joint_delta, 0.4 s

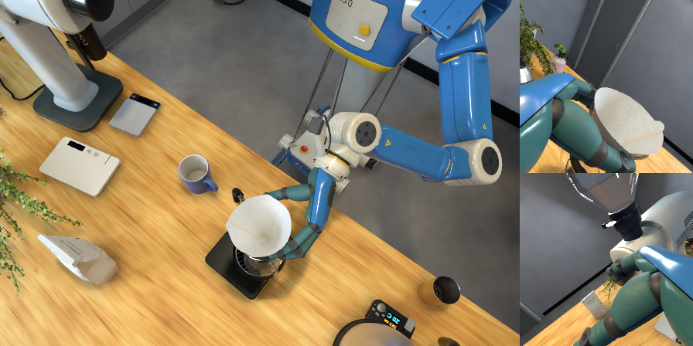R joints 74 85 -6 127 -100 90 -51, 460 -199 568, 62 69 -37, 73 -68 -5, 96, tips 15 -12 123, 21 106 124, 4 106 125. L joints 47 51 -24 110 16 -74 130, 717 221 307, 79 -48 -37, -51 -86 3, 78, tips 14 -1 125, 21 -96 126, 4 -90 125. Torso joints 666. Base. Camera 838 318 872, -30 -28 -91, -67 74 -1

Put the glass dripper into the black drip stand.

R497501502501500499500500 L442484497510450546550485t501490501i501508501m500500500 B500500500
